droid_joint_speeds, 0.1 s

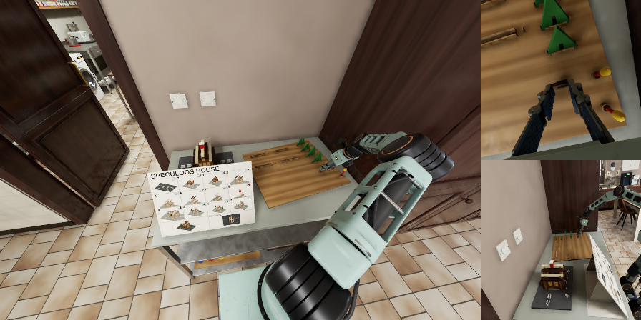R joints 64 67 28 64 -10 42 -56, 549 -469 62, 37 5 -93, 15 -99 0, 28. Torso joints 403. Base. Camera 1 122 742, 71 -11 -70, -16 -99 0

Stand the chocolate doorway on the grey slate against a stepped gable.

[-0.31, -0.33, -0.15, 0.49, -0.02, -0.18, 0.43, 0.86, -0.001, 0.000, 0.000, 0.00]
